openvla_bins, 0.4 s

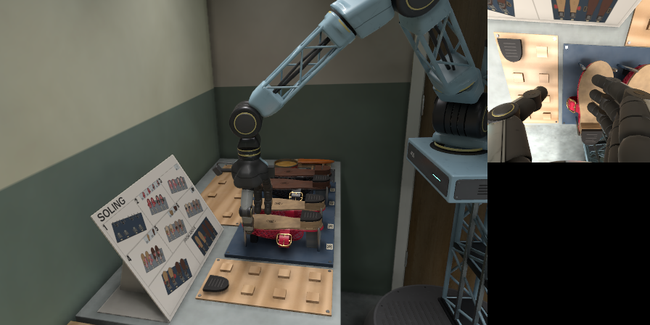R 27 148 1015, 7 93 36, 25 -37 90, 79, tips 0 -52 176, 30 50 178, 0 50 178, -30 50 178. Camera 604, -6 -94 -33

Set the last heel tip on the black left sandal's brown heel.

86 169 83 128 128 128 131 128 128 128 128 128 128 128 128 128 128 128 128
